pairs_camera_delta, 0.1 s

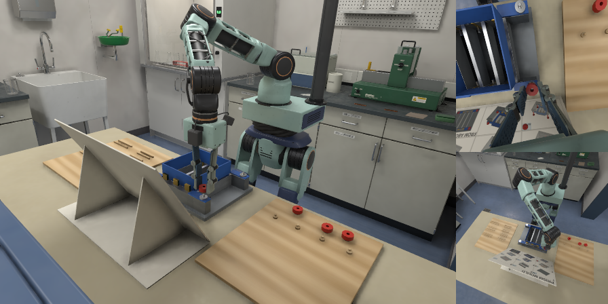R -65 86 840, -4 92 39, 84 24 -48, 29. Base. Camera 521, 3 -92 -40

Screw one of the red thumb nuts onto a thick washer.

position x=-2 y=+5 z=+1 rotation rx=+0.0 ry=+0.1 rz=+0.1 grip=-27 | base forward=+0 left=+0 turn_left=+0.0
